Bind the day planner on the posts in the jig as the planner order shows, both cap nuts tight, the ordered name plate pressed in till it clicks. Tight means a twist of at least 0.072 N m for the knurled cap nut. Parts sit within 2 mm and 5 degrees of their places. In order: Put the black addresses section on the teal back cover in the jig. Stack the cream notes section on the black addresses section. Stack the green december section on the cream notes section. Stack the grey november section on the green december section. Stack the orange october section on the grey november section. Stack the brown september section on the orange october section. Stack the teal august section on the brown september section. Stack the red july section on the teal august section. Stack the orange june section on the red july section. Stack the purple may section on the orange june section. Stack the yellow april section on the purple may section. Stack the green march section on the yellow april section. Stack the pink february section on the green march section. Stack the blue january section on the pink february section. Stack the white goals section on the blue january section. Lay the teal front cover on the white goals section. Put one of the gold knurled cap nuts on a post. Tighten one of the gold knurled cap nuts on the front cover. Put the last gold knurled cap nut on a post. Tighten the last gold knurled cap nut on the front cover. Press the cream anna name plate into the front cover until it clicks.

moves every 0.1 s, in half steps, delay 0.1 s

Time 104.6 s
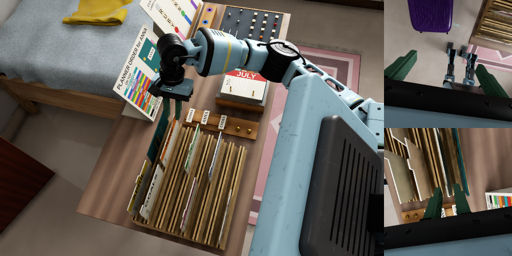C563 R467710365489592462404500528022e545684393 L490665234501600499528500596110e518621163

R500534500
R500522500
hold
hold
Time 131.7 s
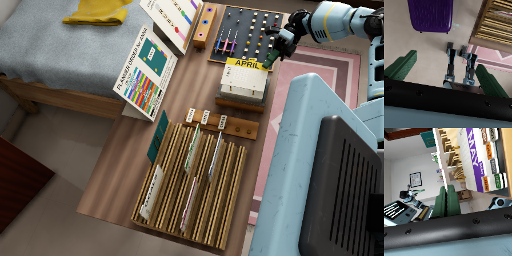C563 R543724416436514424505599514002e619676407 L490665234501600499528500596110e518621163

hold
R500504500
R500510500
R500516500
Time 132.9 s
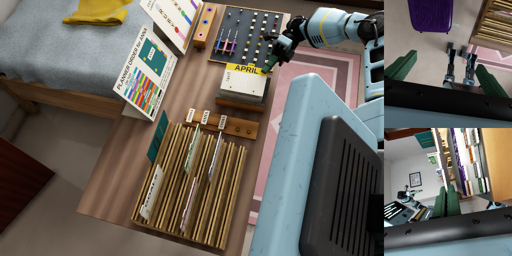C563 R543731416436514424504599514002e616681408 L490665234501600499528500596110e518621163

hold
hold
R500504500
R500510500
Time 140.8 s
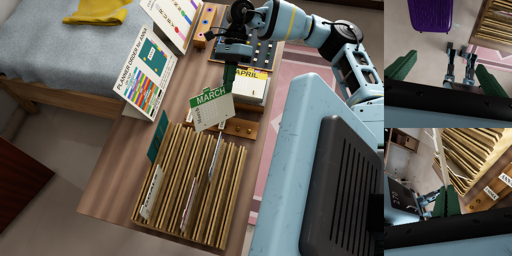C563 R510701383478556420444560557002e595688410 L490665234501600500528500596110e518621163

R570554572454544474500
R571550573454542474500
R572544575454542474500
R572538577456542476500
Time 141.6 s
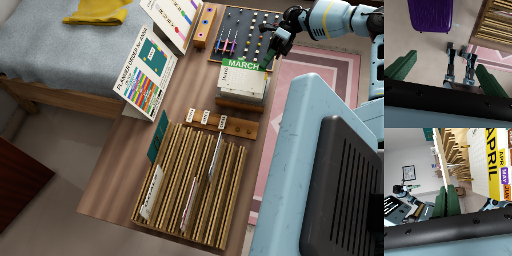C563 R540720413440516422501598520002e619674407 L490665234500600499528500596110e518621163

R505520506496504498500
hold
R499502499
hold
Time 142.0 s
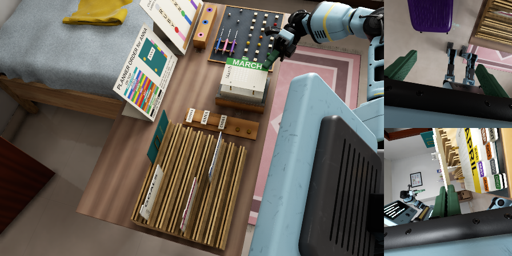C563 R543724416436513424504599514002e618676407 L490665234501600499528500596110e518621163

R500500500
hold
R500506500
R499512499
R499516499
R500520500
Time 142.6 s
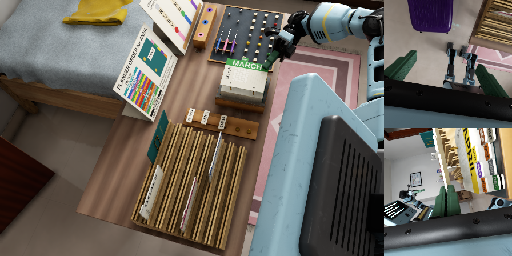C563 R542725416436513424504599514002e618677407 L490665234501600499528500596110e518621163

R501520499
R501518499
R500516500
R500514500
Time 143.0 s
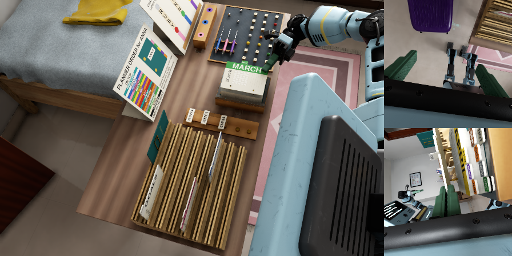C563 R543729416436513424504599514002e617679408 L490665234501600499528500596110e518621163

R500512500
R500508500
R500504500
hold
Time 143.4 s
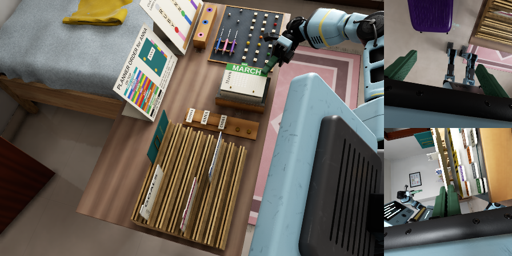C563 R543732416436513424504599514002e616681408 L490665234501600499528500596110e518621163

hold
R500502500
R500506500
R500508500
R499506499500498500511
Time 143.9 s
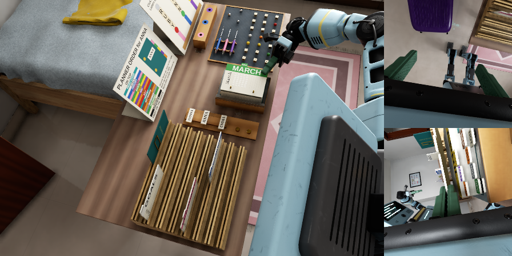C563 R543733416436513424504599514002e616681408 L490665234501600499528500596110e518621163

R499502499503498497500
R500498500506500497500
hold
R500500500
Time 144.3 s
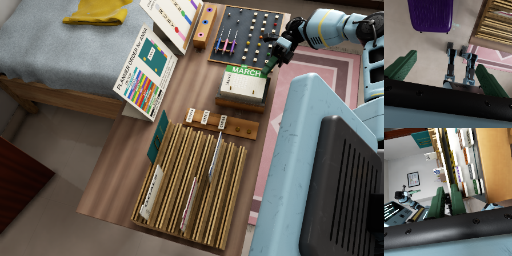C563 R542733416437516424505599516013e616681408 L490665234501600499528500596110e518621163

hold
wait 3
R507500507
R516500518
R529498534
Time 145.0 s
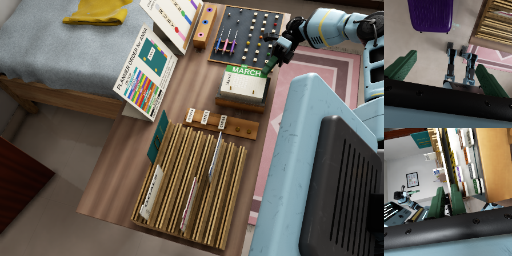C563 R543733416437516424505598517013e616681408 L490665234501600499528500596110e518621163

R535492541501498501500
R529470531510492505500
R515448510517484509509
R494432479524476514500
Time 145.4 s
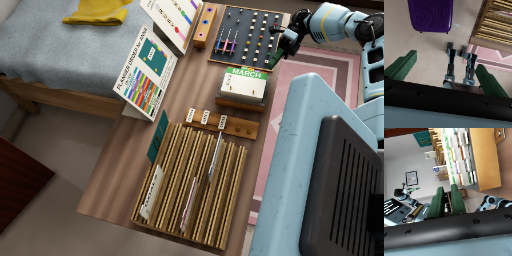C563 R549730423438517423503598519013e616682408 L490665234501600499528500596110e518621163

R472432447532470517500
R453444421535468517500
R441462405533466518500
R434472394535466520500e503500500
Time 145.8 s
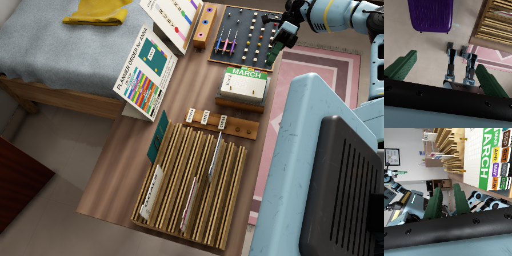C563 R544717413452528417487591539022e619673407 L490665234500600499528500596110e518621163

R433476393535468520500
R433476393535468520500
R433480393533466518500
R431482394533466518500
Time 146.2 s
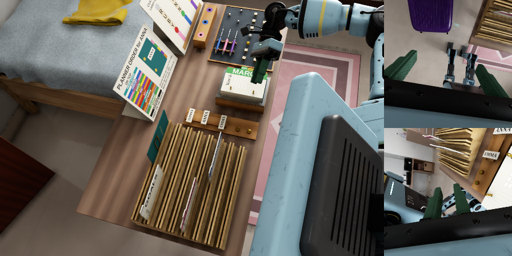C563 R531712391468544416463575554022e618675408 L490665234500600499528501596110e518621163

R430486396535468520500
R430490396535468520500
R430496393533468518500
R430500393533466518500
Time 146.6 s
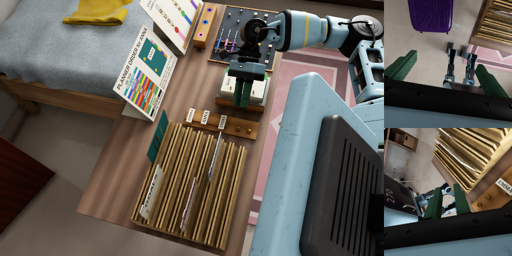C563 R516709368481562424439554558022e602687410 L490665234500600499528501596110e518621163

R429500394535466520500
R428500397535468520500e360518470
R428500397536468518500e360502458
R428500397536468518500e362492446
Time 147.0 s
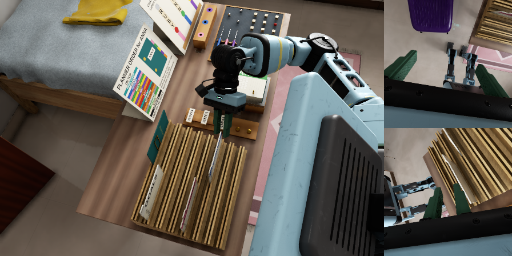C563 R501709346489577438419530551022e573696405 L490665234500600499528501596110e518621163

R430500399535468520500
R438506410531470518500
R447510426525476515500
R465512454517486509500
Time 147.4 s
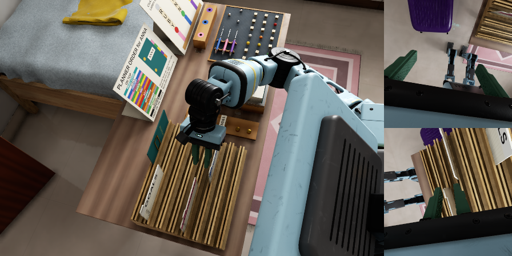C563 R486710325490589456406507535022e545694392 L490665234500600499528501596110e518621163

R482510478507492504500
R495506494
R499504499
hold
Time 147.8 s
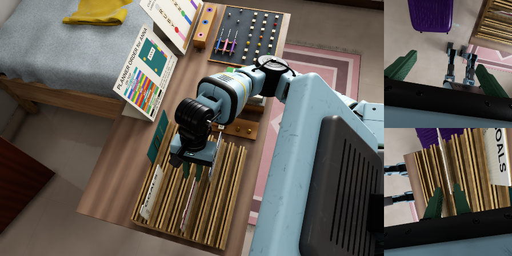C563 R481711318489592462404500527022e538692386 L490665234501600499528500596110e518621163

hold
R500512500
R500528500501502501500
R500548500
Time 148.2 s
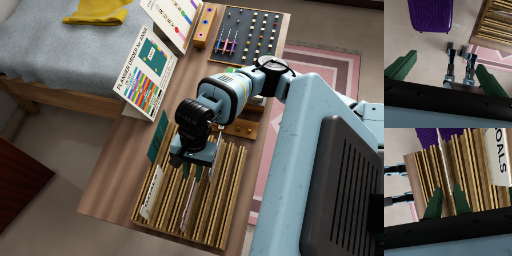C563 R481712318489592462404500528022e538693386 L490665234501600499528500596110e518621163

R499558501
R499552501
R500534500
R500516500
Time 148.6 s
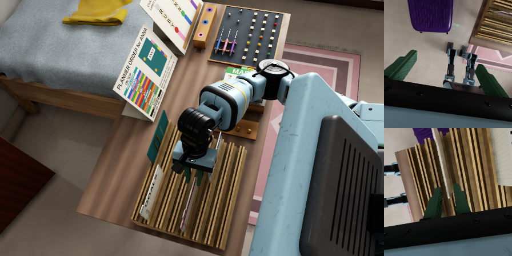C563 R481723318489592463404500528022e541699386 L490665234501600499528500596110e518621163

R500506500
hold
R500500500500500500478
hold
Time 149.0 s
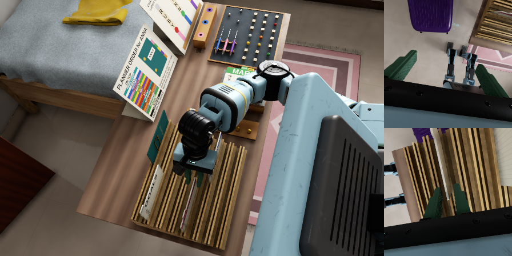C563 R481725318488592463404499528022e541700386 L490665234501600499528500596110e518621163

hold
hold
R500498500
R500486500
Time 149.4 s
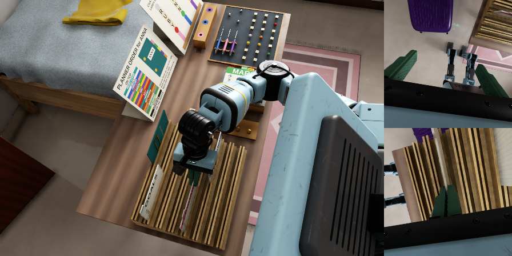C563 R481725318488592463404499528002e541700386 L490665234501600499528500596110e518621163

R500468500
R500444500
R500430500
R500438500
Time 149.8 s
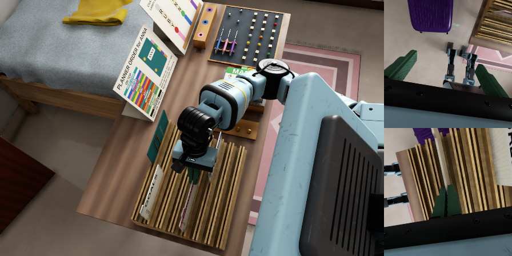C563 R481719318488592463404499528002e540696386 L490665234501600499528500596110e518621163

R500458500
R500478500
hold
hold
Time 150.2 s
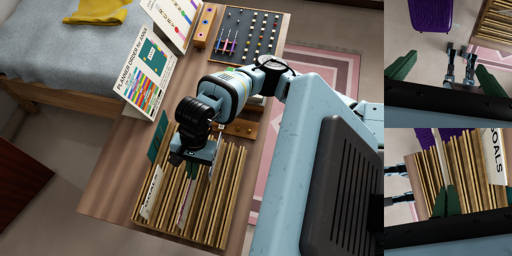C563 R481709318488592463404499528002e538691385 L490665234501600499528500596110e518621163

hold
R501484501497502497500
R504462504493506496500
R508434512488512493500
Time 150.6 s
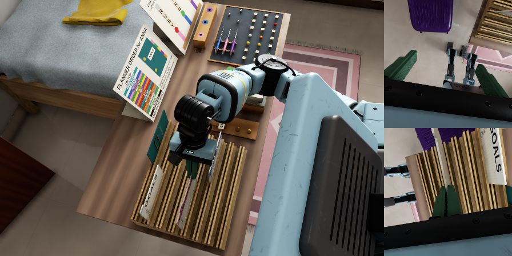C563 R481707318489592462404501530002e538691385 L490665234501600499528500596110e518621163

R516416520479520489500
R528424536472526485500
R541452555467530482500
R551488575464532482500
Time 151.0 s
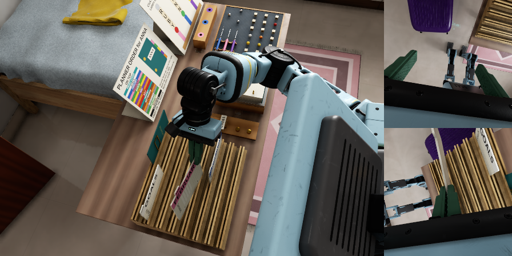C563 R486691324490585449411515543002e541687389 L490665234501600500528500596110e518621163

R561514588462532480500e618536568
R565526596462532480500e639532564
R565528596462534480500
R563528597462534480500
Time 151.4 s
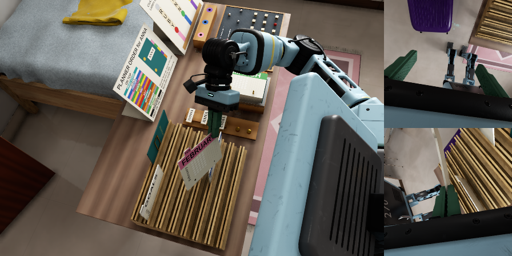C563 R498694343486570430427540556002e565693403 L490665234501600499528500596110e518621163

R563530597464532479500
R562530598465532480500
R562530598464534482500
R560528600464534482500
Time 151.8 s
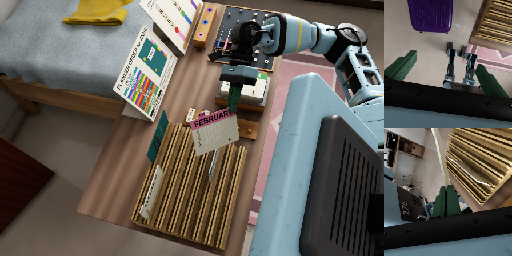C563 R512700364476552418449565557002e596692409 L490665234501600500528500596110e518621163

R560530600464534482500
R560532600464532479500
R559532601464532479500e540448487
R559536601464534482500e529472490
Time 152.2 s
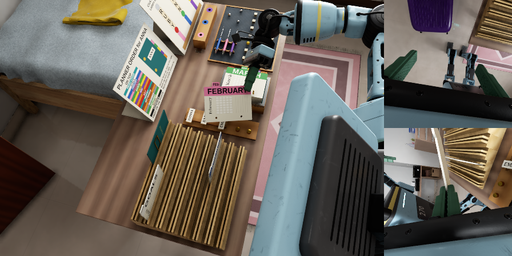C563 R525707385461534415474585546002e616674408 L490665234501600500528500596110e518621163

R559540598464534482500e514484495
R559544595464532482500e504498499
R554546590467528482500
R541546571474522486500
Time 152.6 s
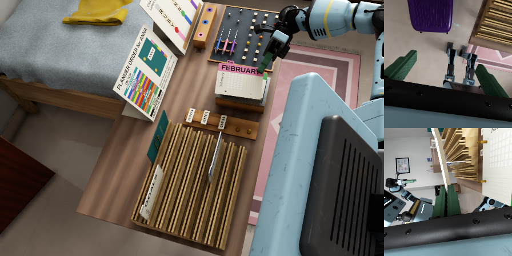C563 R537715407444519420496597526002e620670406 L490665234501600499528500596110e518621163

R528544548480516491500
R512534522489508494500
R503524506
hold
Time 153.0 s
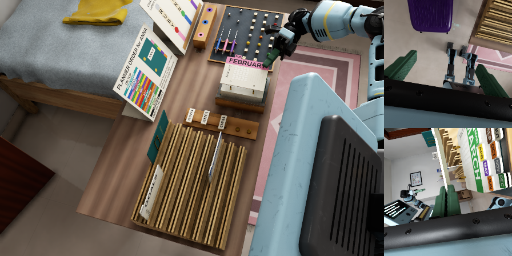C563 R543723416437514424504599514002e619675407 L490665234501600499528500596110e518621163

hold
hold
R500504500
R500512500
R501518499
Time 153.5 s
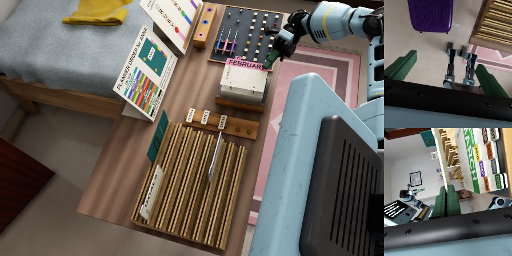C563 R542724416437514424504599514002e618676407 L490665234500600499528500596110e518621163

R501520499
R500520500
R500518500
R501516501
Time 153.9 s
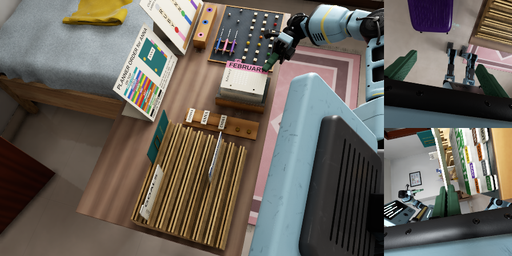C563 R543728416437514424504599514002e617679408 L490665234501600499528500596110e518621163

R500514500
R500512500
R500508500
hold
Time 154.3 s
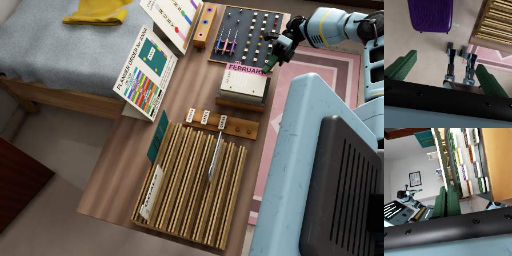C563 R543731416437513424504599514002e616681408 L490665234501600499528500596110e518621163

hold
hold
R500504500
R500506500500500500511
R500502500503500500500
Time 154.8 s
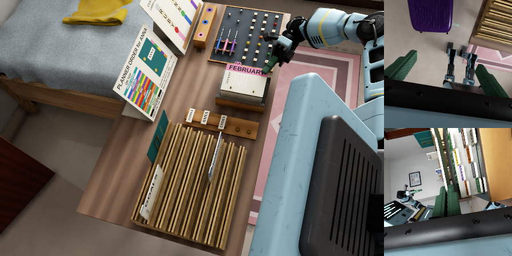C563 R543732416437514424504599514002e616681408 L490665234501600499528500596110e518621163

R499498499506500500500
hold
R500498500
hold
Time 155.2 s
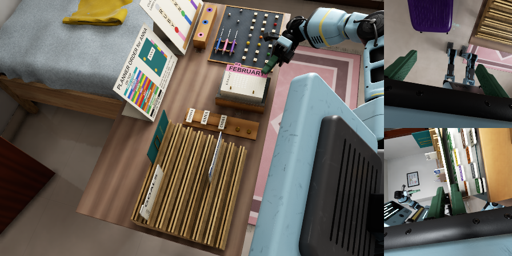C563 R543732416437515424504599517013e616680408 L490665234501600499528500596110e518621163

hold
hold
R500500500501500499500
hold
hold
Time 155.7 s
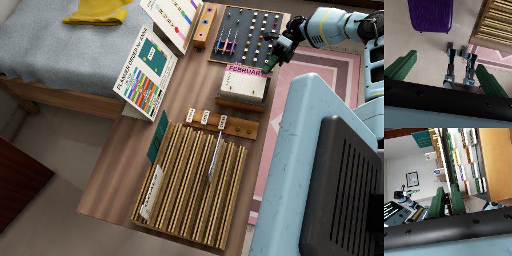C563 R543732416437516424505598517013e616680408 L490665234501600499528500596110e518621163

R507500507
R516500518
R527498532
R535492541503498503500
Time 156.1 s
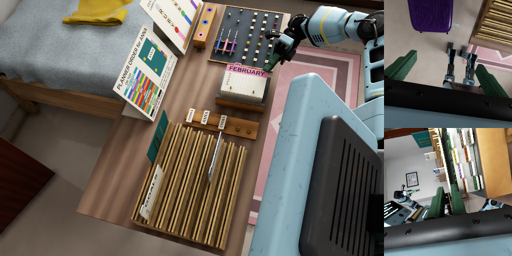C563 R545732418437516424505598517013e616680408 L490665234501600499528500596110e518621163

R530472532512488507500
R517450512522478512509
R494434479533468518500
R472432447543460523500
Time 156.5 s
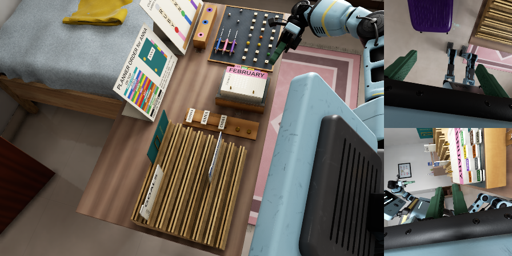C563 R550725423444521420496596528022e616681408 L490665234501600499528500596110e518621163

R450446421549454526500
R438464407549452526500
R433476402549454526500
R430482399549454526500
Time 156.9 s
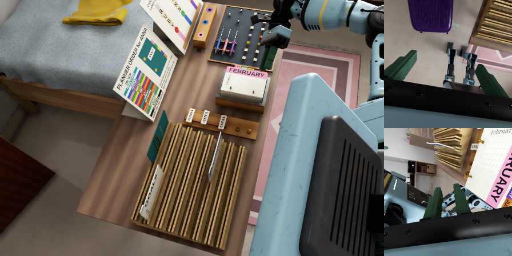C563 R539715406467542416465577553022e617675407 L490665234501600499528501596110e518621163

R428486397549454526500
R427490398549454526500
R425496403547454527500e422562510
R425500403547454527500
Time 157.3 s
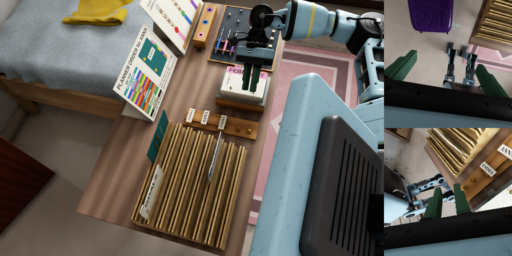C563 R524712384484567427432547557022e610683409 L490665234500600499528501596110e518621163

R424500401549454526500
R424502404549456526500
R431504414544460524500
R443506430535466520500
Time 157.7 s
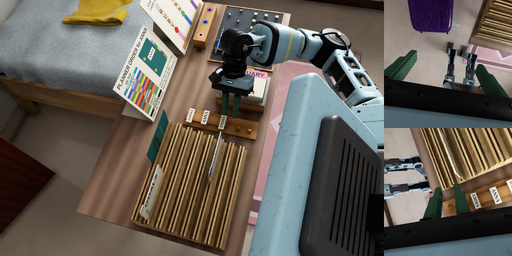C563 R508712364490586450409513540022e585694408 L490665234500600499528501596110e518621163

R463510455522478512500
R482512478512490507500
R495508494
R499502499500498500500
